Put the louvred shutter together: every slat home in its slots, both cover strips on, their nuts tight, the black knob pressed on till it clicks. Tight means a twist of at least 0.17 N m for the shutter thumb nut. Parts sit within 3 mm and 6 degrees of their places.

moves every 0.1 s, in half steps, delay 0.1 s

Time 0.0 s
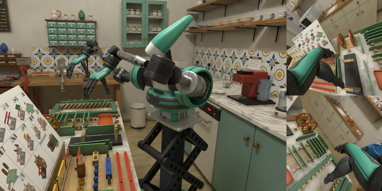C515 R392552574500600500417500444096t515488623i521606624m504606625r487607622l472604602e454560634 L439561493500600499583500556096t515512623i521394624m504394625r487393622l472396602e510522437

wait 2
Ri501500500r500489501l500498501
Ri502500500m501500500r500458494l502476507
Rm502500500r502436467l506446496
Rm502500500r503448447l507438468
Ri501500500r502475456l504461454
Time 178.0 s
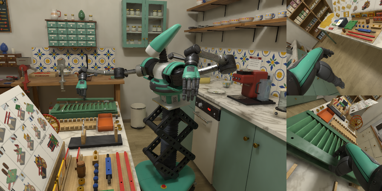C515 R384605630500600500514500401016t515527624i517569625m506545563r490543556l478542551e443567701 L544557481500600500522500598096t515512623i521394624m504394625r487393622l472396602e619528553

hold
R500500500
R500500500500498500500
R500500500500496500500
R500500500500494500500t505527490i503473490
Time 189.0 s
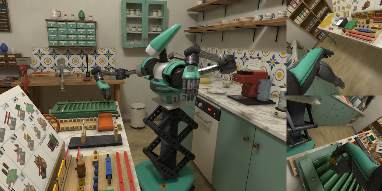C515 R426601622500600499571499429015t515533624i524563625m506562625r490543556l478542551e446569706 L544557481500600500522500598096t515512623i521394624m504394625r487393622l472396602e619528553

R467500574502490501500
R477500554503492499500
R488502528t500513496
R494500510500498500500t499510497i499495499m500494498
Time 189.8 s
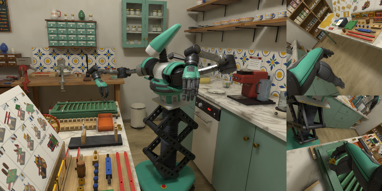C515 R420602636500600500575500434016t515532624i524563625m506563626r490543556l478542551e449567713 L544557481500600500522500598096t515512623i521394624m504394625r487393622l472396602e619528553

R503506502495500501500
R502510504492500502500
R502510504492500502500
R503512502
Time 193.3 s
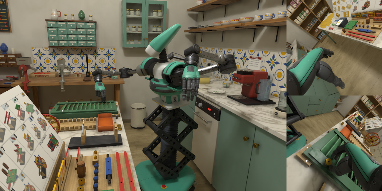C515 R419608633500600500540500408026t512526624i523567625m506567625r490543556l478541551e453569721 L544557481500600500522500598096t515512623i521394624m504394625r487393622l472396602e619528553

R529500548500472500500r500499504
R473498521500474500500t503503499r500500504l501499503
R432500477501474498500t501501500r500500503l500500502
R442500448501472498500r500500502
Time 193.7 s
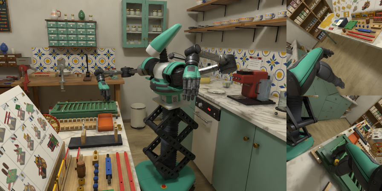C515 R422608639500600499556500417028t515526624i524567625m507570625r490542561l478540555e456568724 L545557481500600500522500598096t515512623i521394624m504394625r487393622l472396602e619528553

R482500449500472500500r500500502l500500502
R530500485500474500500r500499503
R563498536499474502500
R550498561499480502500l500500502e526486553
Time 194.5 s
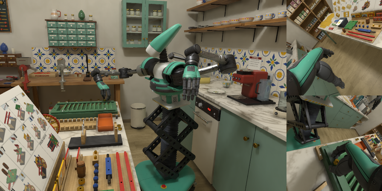C515 R421608639500600499576499434029t515525624i524568625m507571627r490540566l478540559e452569718 L545557481500600500522500598096t515512623i521394624m504394625r487393622l472396602e619528553

R491500445m500495498l501499501
R532500489m500499499
R559498541
R545498565m500501500
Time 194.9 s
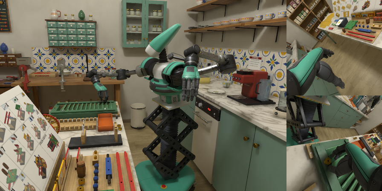C515 R420608632500600500575500434027t515525624i524568625m506567625r490540566l479539560e448571710 L544557480500600500522500598096t515512623i521394624m504394625r487393622l472396602e619528553

R509500555
R466500510e491494488
R441500459e465500439
R455500435
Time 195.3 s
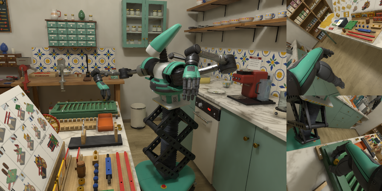C515 R421608639500600499576499435029t515525624i524568625m507571626r490540566l479539560e452570718 L545557481500600500522500598096t515512623i521394624m504394625r487393622l472396602e619528553

R491500445m499495499
R534500490
R559498541
R545498565
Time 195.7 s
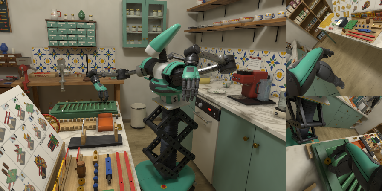C515 R421608632500600500575500434027t514525624i524568625m506568625r490540566l479539560e448571710 L544557480500600500522500598096t515512623i521394624m504394625r487393622l472396602e619528553

R509500555
R468500511
R441500459
R454500437m500499500
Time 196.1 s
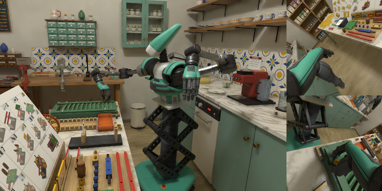C515 R421608639500600499576499435029t515525624i524568625m507571626r490540566l479539560e452570718 L545557481500600500522500598096t515512623i521394624m504394625r487393622l472396602e619528553

R491500445e479500457
R534500490e505494515
R559498541
R545500565
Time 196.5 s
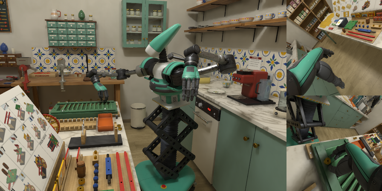C515 R421608632500600500575500434027t514525624i524568625m506568625r490540566l479539560e448570710 L544557480500600500522500598096t515512623i521394624m504394625r487393622l472396602e619528553

R509500555
R466500510
R441500459
R455500435
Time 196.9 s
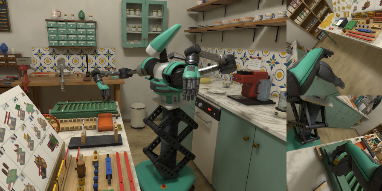C515 R421608639500600499576499435029t515525624i524568625m507571626r490540566l479539560e452569718 L545557481500600500522500598096t515512623i521394624m504394625r487393622l472396602e619528553

R491500445
R533500492
R559498541
R545498565e534486570
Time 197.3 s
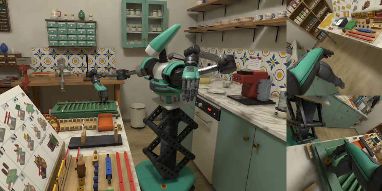C515 R420608632500600500575500434028t515525624i524568625m506568626r490540566l479539560e448571710 L544557480500600500522500598096t515512623i521394624m504394625r487393622l472396602e619528553

R509500555
R466500510
R441500459
R455500435
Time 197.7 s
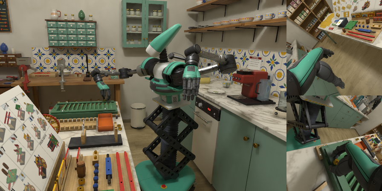C515 R421608639500600499576499435029t515525624i524568625m507571626r490540566l479539560e452569718 L545557481500600500522500598096t515512623i521394624m504394625r487393622l472396602e619528553

R491500445
R534500490i499497500
R559498541
R545498565
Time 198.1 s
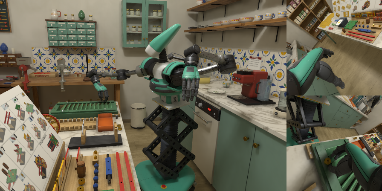C515 R421608632500600500575500434028t514525624i524568625m506568626r490540566l479539560e448571710 L544557480500600500522500598096t515512623i521394624m504394625r487393622l472396602e619528553

R509500555e521484543
R466500510
R439500458
R455500435
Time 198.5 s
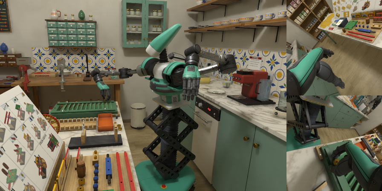C515 R421608639500600499576499435029t515525624i523567625m507571626r490540566l479539560e452569718 L545557481500600500522500598096t515512623i521394624m504394625r487393622l472396602e619528553

R491500445i500499500
R521500485
R527498526
R517498538
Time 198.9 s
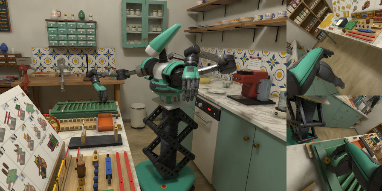C515 R419608632500600500575500434027t515526624i524568626m506568626r490540566l479539560e447571709 L544557480500600500522500598096t515512623i521394624m504394625r487393622l472396602e619528553

R507500523
hold
hold
hold
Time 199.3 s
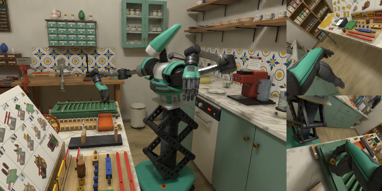C515 R421608636500600499575500434027t515526624i524568626m506568626r490540566l479539560e450571714 L544557481500600500522500598096t515512623i521394624m504394625r487393622l472396602e619528553

R482498491
R467500482
R482500472
R515502476
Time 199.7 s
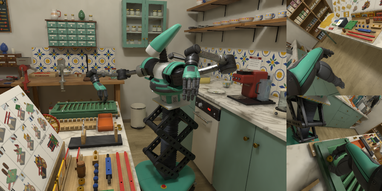C515 R417608633500600499575499434028t515526624i524568626m506568626r490540566l479539560e448571711 L544557481500600500522500598096t515512623i521394624m504394625r487393622l472396602e619528553

R548500513
R559500553e534488570
R530498563500500500500
R494500541t505505500
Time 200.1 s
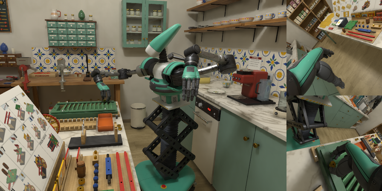C515 R425608637500600500575500434030t513522625i524568626m506568626r490540566l479539560e450571715 L544557481500600500522500598096t515512623i521394624m504394625r487393622l472396602e619528552

R454498491
R441500447t500501500
R466500437
R507500458
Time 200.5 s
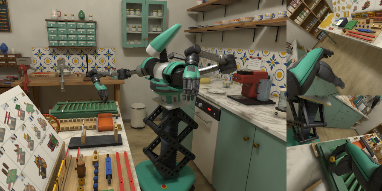C515 R417608634501600500576499435029t515526625i525571626m507569626r490540566l479539560e449571712 L545557481500600500522500598096t515512623i521394624m504394625r487393622l472396602e619528553

R548500510
R560498555
R531498564
R494500541t506505500
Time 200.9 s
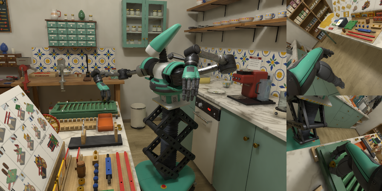C515 R425608638500600500575500434030t512523625i524568626m506568626r490540566l479539560e450571715 L544557481500600500522500598096t515512623i521394624m504394625r487393622l472396602e619528552

R452500490t502502500e479496469
R441500447
R466500437
R509500459i499497499
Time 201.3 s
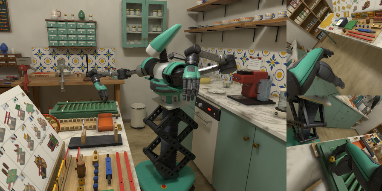C515 R417608634501600500576499435029t515526625i525571626m507569626r490540566l479539560e449570712 L545557481500600500522500598096t515512623i521394624m504394625r487393622l472396602e619528553

R548500510
R558498554
R531498564
R494500541
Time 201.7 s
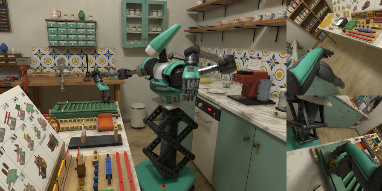C515 R424608638500600500575500434030t513523625i524568625m506568626r490540566l479539560e450571715 L544557481500600500522500598096t515512623i521394624m504394625r487393622l472396602e619528553

R452500490
R441500447
R469500436e469502439
R509500459
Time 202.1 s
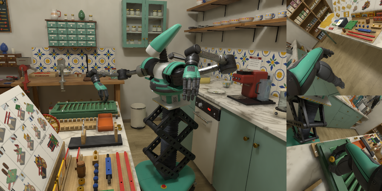C515 R417608634501600500576499435029t515526625i524571626m507569626r490540566l479539560e449571712 L545557481500600500522500598096t515512623i521394624m504394625r487393622l472396602e619528553

R547500512
R558498554
R531498564
R494500541
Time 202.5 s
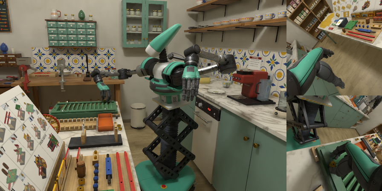C515 R425608638500600500575500434030t513523625i524568625m506568626r490540566l479539560e450571715 L544557481500600500522500598096t515512623i521394624m504394625r487393622l472396602e619528552

R452500490
R442500446
R467500435
R509500459
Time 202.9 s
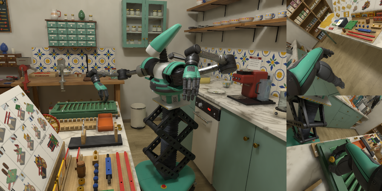C515 R417608634501600500576499435028t515526625i524570626m507569626r490540566l479539560e449571712 L545557481500600500522500598096t515512623i521394624m504394625r487393622l472396602e619528553

R547500512e516494535
R558498554e533486572
R531498564t501500500
R496500542t509504500
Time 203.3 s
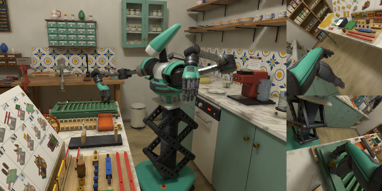C515 R424608637500600500576500434031t511522625i524568625m506568626r490540566l479539560e450570715 L544557481500600500522500598096t515512623i521394624m504394625r487393622l472396602e619528553

R454498491
R441500447t500501500
R467500435t499500500
R504500458
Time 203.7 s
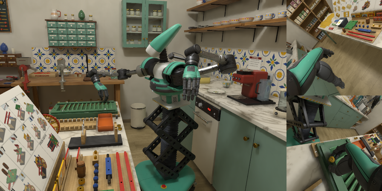C515 R417608634501600500576499434028t516526625i524570626m506568626r490540566l479539560e449571712 L545557481500600500522500598096t515512623i521394624m504394625r487393622l472396602e619528553

R527500502
R525498536
R514498534
hold
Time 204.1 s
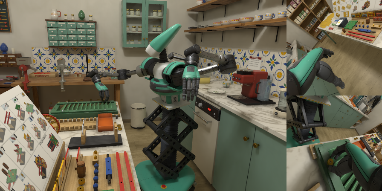C515 R421608635500600500575500434027t514525625i524568625m506568626r490540566l479539560e449571712 L544557481500600500522500598096t515512623i521394624m504394625r487393622l472396602e619528552

hold
hold
hold
R500498504500508500500
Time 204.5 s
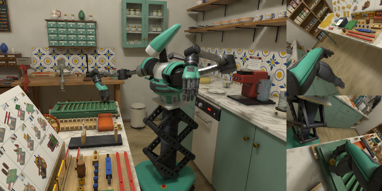C515 R421608636500600500575500434027t514525625i524568625m506568626r490540566l479539560e450571714 L544557481500600500522500598096t515512623i521394624m504394625r487393622l472396602e619528553

R498500508500518500500
R497500505500524500500
R499500502500524500500t501504500i500497500m500497500
R500500500500516500500t501506500i500495500m500494500
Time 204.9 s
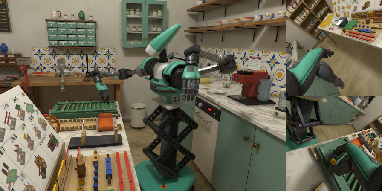C515 R420608637500600500567500426027t515525625i524568625m506568626r490540566l479539560e451571716 L544557481500600500522500598096t515512623i521394624m504394625r487393622l472396602e619528553

Rt500506500
R500502500t500505500i500495500m500494500
Rt500501499i500495500m500500499
R500502500500502500500t500507498i499497499m500496498
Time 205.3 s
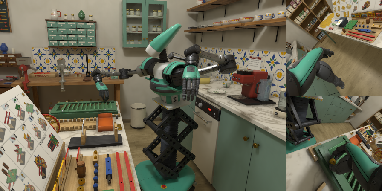C515 R421608637500600500563500423018t515530625i524563626m506563626r490540566l479539560e452571718 L544557481500600500522500598096t515512623i521394624m504394625r487393622l472396602e619528553

R499500502500506500500t502522492i498491497m499489495r500500498l500500498
R499500502500518500500t503529489i498489495m499486494r500500497
R500500500500530500500i498488495l501500497e513488524
R501500498500536500500t504528489i498487495m500486494r500500497l501501497
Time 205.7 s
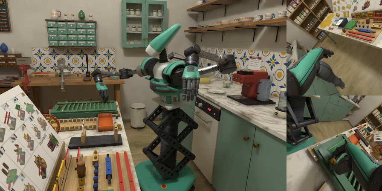C515 R420609637500600500557500418014t514533624i524561625m506562625r490540564l479539558e453571719 L544557481500600500522500598096t515512623i521394624m504394625r487393622l472396602e619528553

R501498498500538500500t506531487i497486495m499484493r500500497
R501500498500538500500t507534484i497485494m499482491l500500498
R500500500500538500500t509536482i497485494m499481491r500500497l500500498
R499500497500538500500l500500498
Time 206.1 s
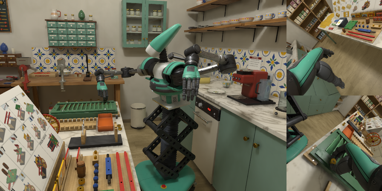C515 R421609637500600500534500406013t512533624i524560625m505562625r490540561l479540555e456568725 L544557481500600500522500598096t515512623i521394624m504394625r487393622l472396602e619528553

R499500497500538500500i497484494r500501497l500501498
R499500497500538500500
R499500497500538500500
R499500497500538500500t511535483r499501498l500501498
